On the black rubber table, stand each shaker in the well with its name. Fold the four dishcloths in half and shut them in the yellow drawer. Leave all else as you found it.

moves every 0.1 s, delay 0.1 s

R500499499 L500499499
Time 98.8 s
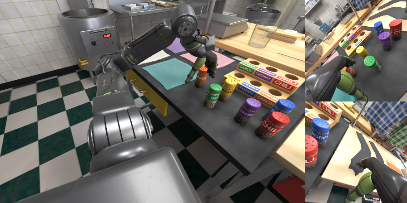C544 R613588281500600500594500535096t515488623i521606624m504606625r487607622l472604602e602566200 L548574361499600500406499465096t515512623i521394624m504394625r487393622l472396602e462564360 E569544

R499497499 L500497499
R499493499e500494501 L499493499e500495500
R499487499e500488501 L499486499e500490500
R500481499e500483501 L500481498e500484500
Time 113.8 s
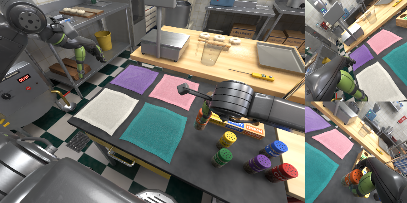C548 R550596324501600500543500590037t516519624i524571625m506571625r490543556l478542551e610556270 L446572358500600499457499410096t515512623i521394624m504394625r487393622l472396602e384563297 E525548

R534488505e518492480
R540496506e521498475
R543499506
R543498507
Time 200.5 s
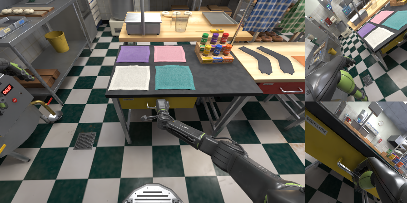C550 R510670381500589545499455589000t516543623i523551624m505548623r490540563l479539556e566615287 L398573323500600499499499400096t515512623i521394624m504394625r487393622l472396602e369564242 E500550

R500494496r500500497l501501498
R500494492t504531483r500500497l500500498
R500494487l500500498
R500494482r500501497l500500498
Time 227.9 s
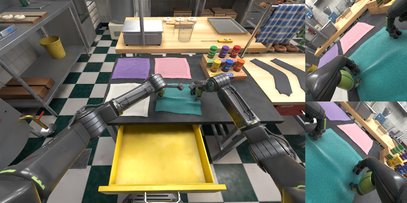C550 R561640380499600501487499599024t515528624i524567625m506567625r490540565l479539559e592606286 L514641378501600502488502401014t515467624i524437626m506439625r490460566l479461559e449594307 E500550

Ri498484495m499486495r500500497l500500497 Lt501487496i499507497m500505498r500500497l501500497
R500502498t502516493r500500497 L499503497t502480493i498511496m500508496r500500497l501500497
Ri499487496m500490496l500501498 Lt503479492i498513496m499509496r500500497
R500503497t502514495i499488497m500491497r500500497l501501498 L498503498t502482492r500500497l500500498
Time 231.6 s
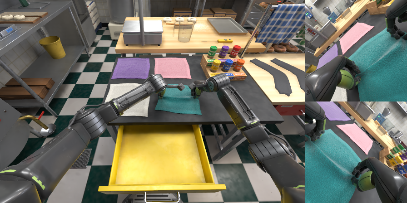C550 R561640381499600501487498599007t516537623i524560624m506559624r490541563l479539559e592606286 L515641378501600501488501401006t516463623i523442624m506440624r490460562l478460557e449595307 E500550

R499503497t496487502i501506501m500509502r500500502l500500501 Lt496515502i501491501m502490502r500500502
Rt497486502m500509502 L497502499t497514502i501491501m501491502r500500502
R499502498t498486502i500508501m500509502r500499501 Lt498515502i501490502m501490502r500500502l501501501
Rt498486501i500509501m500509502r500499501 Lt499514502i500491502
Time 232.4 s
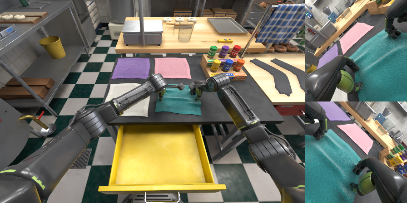C550 R561640380499600501487499599037t513519624i524571625m506571625r490540566l478539560e592606286 L515640378501600501488501401039t514480624i524426625m507426626r490460566l479461559e449594307 E500550

R499501499t501488500i500511500m500514501 Lt501514500i500491500m499491500
Rt501489500i500510500m500513501 Lm499491500
Rt501490500i500509500m500514501 Lt501510499i500492499m499490500
Rt501494500 Lt501507499
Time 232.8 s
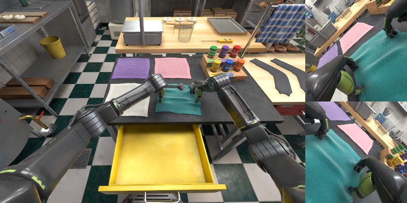C550 R561640380499600501487499599058t514509624i523582625m506582625r490540566l478539560e592606286 L514641378501600501488501401054t514488624i524418625m506421625r490460566l479461559e449594306 E500550

Rt501509500i500497500m500498500 Lt501495500i500502500m500501500
Rt502523498i500489500m500490499r500501498l500500498 Lt501481499i500510500m500508499r500500498l500500498
Rt503536493i499482498m500483497r500500497 Lt502468495i499517499m500515497r500500497
Rt503537489i499482497m500481495r500500497l501500497 Lt503462490i499519497m500518495r500500497l501500497
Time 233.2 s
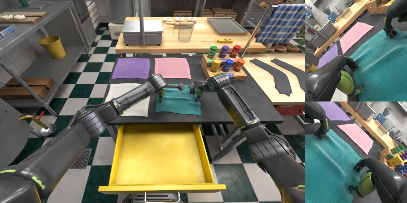C550 R561640380499600501487499599032t516527623i523574625m506574624r490541564l478539558e592606286 L514641378501600501488501401035t515476623i523425625m506427624r490460564l479461558e449594306 E500550

Rt502522493i499487498m500487497 Lt502475493m500512497r500500498
R500501498t500503500i500495500m500497500 L498501498t501494498i499506499m500503500
R500502497t498484506i500505502m500508503r500500501l500500501 L498501498t499516505i500494501m500491503r500500501l500500501
Rt498471507i501513502m500515503r500500502l500500502 L498502498t498530507i501487502m500483504r500500502l500500503
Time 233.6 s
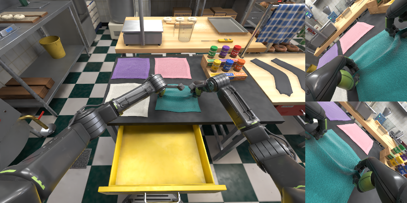C550 R561640380499600501487499599010t517541619i523567624m506566623r490540563l479539557e592606285 L514641378501600501488501401009t517458619i523433624m506435622r490460562l479461556e449595306 E500550

R500503498t498471505i501515501m500516503 Lt498529506i501486502m500483503r500499503
Rt499477502i501516501m501514502r500500502l500500502 Lt498523503i501485502m500485502r500500502
Rt499481501i501513500m501510501r500500502 Lt499519501i501488500m500489501r500500502l500500501
Rt500482500i501510500m501509501 L498504500t499517500i501491500m500491501
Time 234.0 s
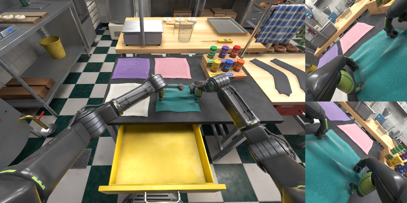C550 R561640380499600501487499599047t515518624i524581625m506580625r490540565l479539559e592606286 L514641378501600501488501401045t515481624i524420625m506421624r490460566l479461559e449595307 E500550

Rt500484500m500507501 Lt500517500i500493500m501491501
Rt500486500 Lt500517500
Rt500485500i500506500m500508501 Lt500518500i500495500m501490502
R499504498m500508501 Lt500522500i500493500m500487502
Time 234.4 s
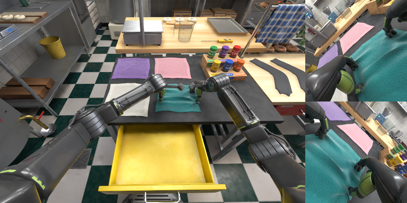C550 R561640380499600501487499599060t515509624i524585625m507583625r490540566l479539559e592606286 L514641378501600501488501401051t515484624i524417625m507420625r490460566l479461560e449594307 E500550

R499503498m500508501 L498503499t500522499i500493500m500487501
Rt500497500i500501500m500502501 Lt500518499m500487501
R499502499t500510500i500495500m500495500r500500499l500500499 L498502499t500505500i500498500m500498500
Rt501522499i499489500m500490499r500500497l500500497 Lt501483500i499506500m500508499r500500498l500500499
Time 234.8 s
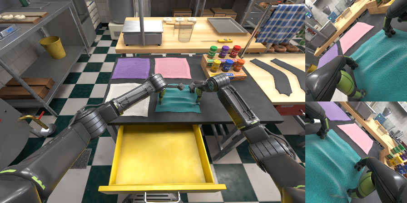C550 R561640380499600501487499599065t515506624i524586625m506585625r490540566l479539559e592606286 L514641378501600501488501401073t515501624i524413625m506414625r490460566l479461560e449595307 E500550

Rt502531496i499485499m500485497 Lt502466497i499514499m500516497r500500497l501500497
R499501499t502525496r500500497l501501497 L498501500t503455492i498521498m499521495r500500497
Rt501515497i500490499m500492499r500500497l501501498 Lt503465492i499518497m499516496r500500497l501499497
Rt500502500m500495501l501501498 Lt501484496i500514498m500511499r500500497
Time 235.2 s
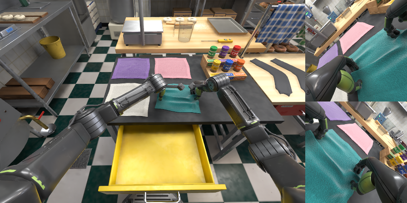C550 R561640380499600501487499599025t516533621i523574625m506571623r490540562l479540555e592606286 L514641378501600501488501401013t517460619i522429624m505434621r490460563l479461556e449594306 E500550

Rt499496502i500495500m500498502r500500497l500500498 Lt499503502i500508499m500505502r500500497l500500498
Rt499495502l500500498 Lt498509505i500504501m500502503r500500497l500500498
Rt499495501r499501498 Lt499509504m500500502l500500498
R500501497i500496500m500498500 Lt499507502m501501501r500499497l500499498
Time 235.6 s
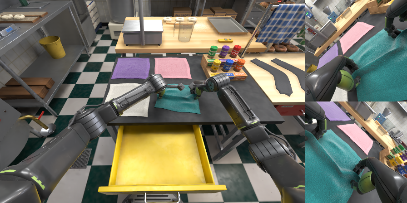C550 R561640380499600501487499599026t516530623i523572625m506569625r490540559l479540553e592606285 L514641378501600501488501401013t516464622i523433625m506438624r490460559l479460554e449595306 E500550

Rt499496501i500497500m500498500r500501501l500500501 Lt499505502i500503500r500499499
Rt500496501m500499500r500501502l500500502 Lm500501501r499498500l500499500
Ri500498500r500500503l500499503 Lt500504501i501502500m500500501r500499502l500500502
R500500497t500496501r500500503 L499500498r500500503
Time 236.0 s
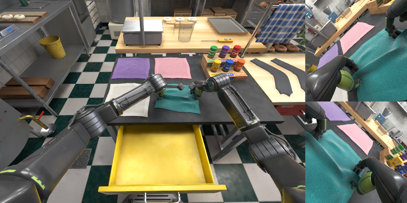C550 R561640380499600501487499599027t516528623i523571625m506569625r490541561l478540555e592606285 L514641378501600501488501401016t516467623i523434625m506439624r490458559l478459553e449594306 E500550

R500498497l501499502 L499498498i500502500r500501503l501501503
R499496498r500500502l501500502 L499496498r500501503
R499494499 L499494498l500500502
R499492498t500496500i500501500m500502501l500500501 L499492499t499505501i500498500m500496500r500500502l500500502
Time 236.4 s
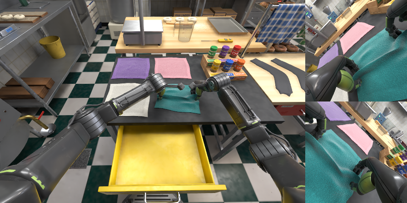C550 R561639379499600500487500599030t515525624i523570625m506569625r490541564l479540558e592605285 L514640377500600501488501401018t516470623i523436625m506439625r490460563l479460556e448594306 E500550

R500491498t500498500i500501500r500500502l500500501 L499492499t500502501m500495501r500500502
R501492498t500487500i500513500m500514500l500500502 L499493498t500513501i500487501m500484501r500500502l500501502
R500494498499500499500t500488501i501512501m500515501 L499494498499500500500t500512501i500485501m500484501r500500502
R500495497t500488500i500511500m500512500r500499501 L499495498t500512500i500489500m500488500
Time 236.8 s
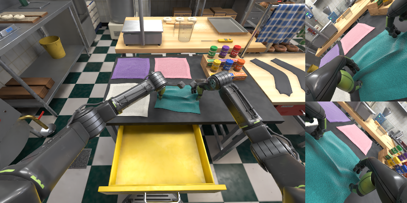C550 R561636379500600500487500599051t515514625i524580626m507580626r490541565l479539559e593605286 L514637377500600500488500401042t515481625i524424626m506424626r490460565l478461559e448593307 E500550

R500496497t500483500i500516500m500516500 L499496498t500518499i500484499m500483499l501500501
R500497498 L498497498t500519499i500483499m500483499
Lt500514500
L499498499
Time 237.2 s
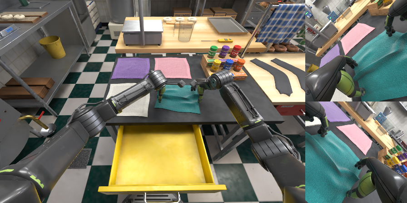C550 R562636378500600499487501599083t515498625i524596626m507596626r490540566l479540560e594604286 L514636377500600500488500401081t515501624i524405625m506405625r490460566l479461560e448593307 E500550

hold
Rt500501500i500499500m500498500 Lt500498500i500503500m500503500
Rt500511500i500490500m500489500 L499499500t500489500i500513500m500512500
Rt500511500m500489500 L499498501t500489500i500513500m500512500
R498498498t500510500i500491500m500490500 L500498502t500489500i500512500m500512500
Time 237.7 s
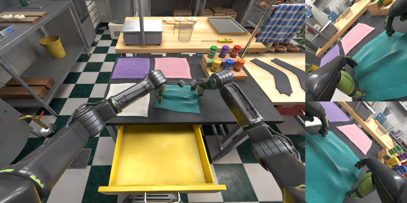C550 R562636378500600499487501599071t515503625i524590626m507589626r490540566l479540560e594604286 L514636377500600500488500401069t515496625i524412625m506412625r490460566l479461560e448593307 E500550

Rt500503500i500497500 L500498502t500490500i500512500m500512500
Rt500503500i500497500 L499498502500501500500t500490500i500505500m500505500
R498499499t500503500i500497500 L499498502t500491500i500505500m500505500
Rt500505500i500499500m500496499r500500499l500500499 L499498502t500497500i500503500m500503500
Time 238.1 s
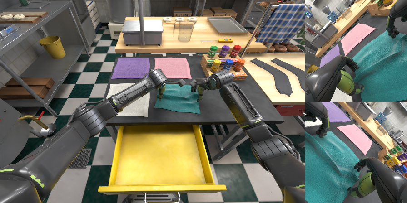C550 R561636378500600499487501599059t515510625i524584626m507583626r490540566l479540560e593604286 L514636378500600500487500401045t515484625i524424625m506423625r490460566l479461560e449592307 E500550

Rt500499500m500499500r500501500l500499500 L499498502t500501500i500501500m500501500
R499498498t500502500i500498500m500498500 L499498502t500496499i500502500m500502500
R498498498t500500499i500499500m500501500r500500501 L500498502t500499500i500501500m500501500
R498499498501499500500 L500498502t500496500i500502500m500502500
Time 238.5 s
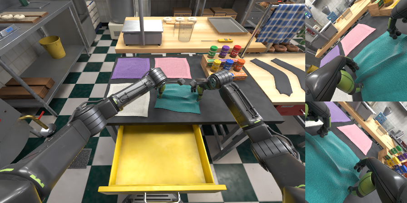C550 R561636378500600500487501599054t515512625i524582626m507581625r490541566l479539560e593604286 L514636380500600500487500401039t515480624i524427625m506426625r490460566l479461560e450591308 E500550

L500499502t500499500
L499499502500501500500
R498498499 L499498502
Rt500500501 L499498501
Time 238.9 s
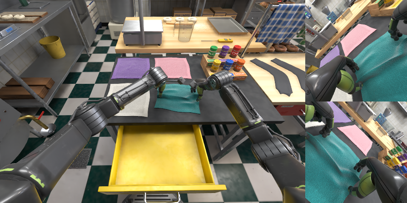C550 R561636378500600500486500599054t515512624i524582626m507581625r490540566l479539560e594605285 L514635381500600500486500401036t515478624i524428625m506427625r490460566l479461560e451591308 E500550

R498499499 L499500500
hold
hold
hold
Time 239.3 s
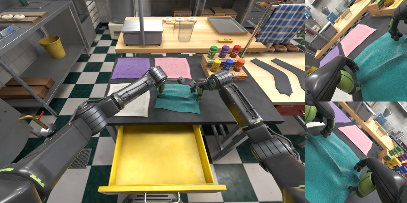C550 R560636378500600500486500599054t515512625i524582626m507581625r490540566l479539560e593605285 L514636382500600500486500401036t515479624i524428625m506427625r490460566l479461560e451591308 E500550

hold
L499499499
hold
L499499499
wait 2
L499500499
R500501499 L499501499
R500502499 L499502498
R499503499 L499503498
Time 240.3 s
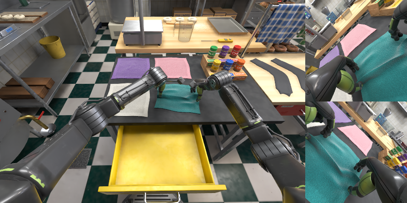C550 R561636378500600500486500599054t515512625i524582626m507581625r490540566l479539560e593605285 L514636382500600500486500401036t515479624i524428625m506427625r490460566l479461560e451591308 E500550

R499502499 L499503499
R499503498 L499503499
R499503499 L499503499
R499503499 L499503499
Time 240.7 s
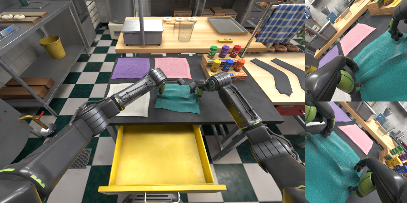C550 R561638378500600500486500599054t515512625i524582626m507581625r490540566l479539560e593606285 L514638382500600500486500401036t515479624i524428625m506427625r490460566l479461560e451591308 E500550

R499502499 L498503499
R499502499
R499503500
R499503499 L499502500
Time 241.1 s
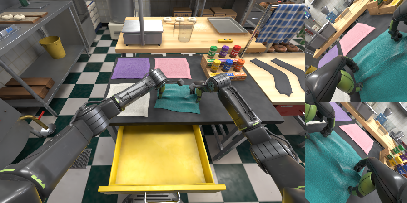C550 R560640378500600500486500599054t515512625i523582626m507581625r490540566l479539560e593606285 L514639382500600499486499401037t515480624i524428625m506427625r490460566l479461560e451592308 E500550

R499503499i500500499 L499501499
R499504499 L499501499t499498500
Rt500501499 Lt500497500
L499502500
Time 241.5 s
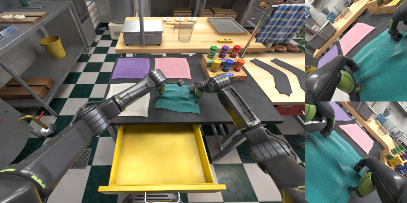C550 R560640379500600501486499599055t515511625i523581625m506581625r490540566l479539560e593606285 L514640382500600500486500401037t515480624i524428625m506427625r490460566l479461560e452592308 E500550

L499502500
Rt500502500
Ri501500501m500502501 Lt500497500
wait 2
Rt500503500i500499500m500500501 Lt501496500i500501500m500501500
